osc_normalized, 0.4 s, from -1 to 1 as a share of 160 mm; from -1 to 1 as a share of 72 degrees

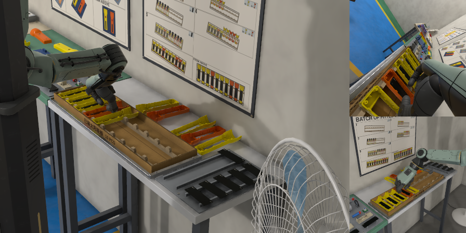R 449 -19 28, 29 -15 -94, 50 87 2, 16, tips 22 32 129, 23 81 131, 8 53 88, -13 48 79. Base. Camera -1048 -806 870, 83 31 -46, 36 -93 2

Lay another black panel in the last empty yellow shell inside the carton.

[-0.037, -0.152, 0.144, 0.011, 0.011, -0.067, 0.73, 0.000, 0.000, 0.000, 0.001, 0.000, -0.006, 0.000, -0.001, 0.009, 0.000, 0.000, 0.000, 0.000, 0.000, 0.000]
